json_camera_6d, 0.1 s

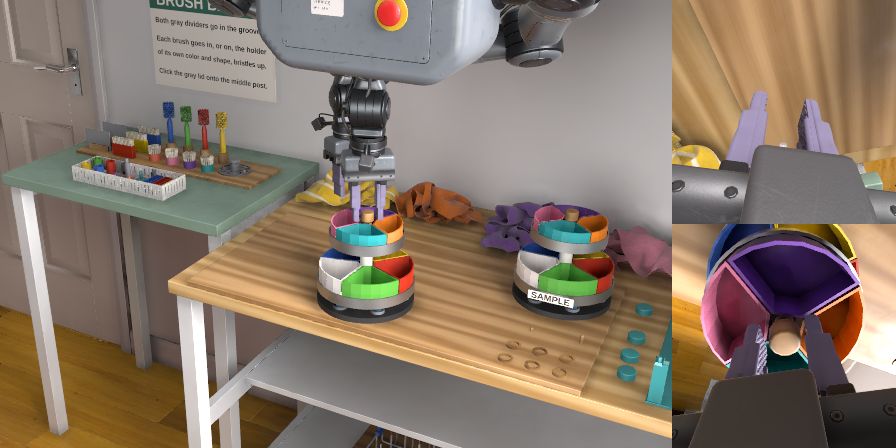R 60 -21 1592, 0 91 40, 99 -5 10, 35. L 23 -80 1859, -1 91 41, -81 23 -54, 29. Base. Camera 830, 1 -91 -41
{"right": {"position": [0.060, -0.021, 1.592], "rotation": [-0.112, -0.402, 0.909, 0.994, -0.049, 0.100], "gripper": 0.035}, "left": {"position": [0.023, -0.080, 1.859], "rotation": [0.588, 0.335, -0.736, -0.808, 0.229, -0.542], "gripper": 0.029}, "base": [0.000, 0.000, 0.000]}

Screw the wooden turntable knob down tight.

{"right": {"position": [0.060, -0.022, 1.593], "rotation": [-0.228, -0.395, 0.890, 0.974, -0.096, 0.206], "gripper": 0.035}, "left": {"position": [0.024, -0.080, 1.859], "rotation": [0.589, 0.335, -0.736, -0.808, 0.229, -0.542], "gripper": 0.029}, "base": [0.000, 0.000, 0.000]}
